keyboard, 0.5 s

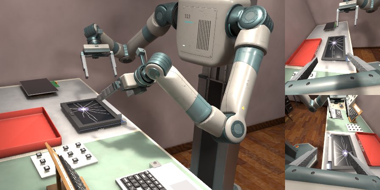R -188 387 1358, 25 69 -67, -93 -2 -37, 128. L -92 378 1048, -57 59 56, 74 8 67, 128. Base. Camera 531, 1 34 94, 100 -3 0

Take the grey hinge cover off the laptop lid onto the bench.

R> a2 f33 s31 i8 q5 j2 L> a83 f34 w40 k8 e10 l10
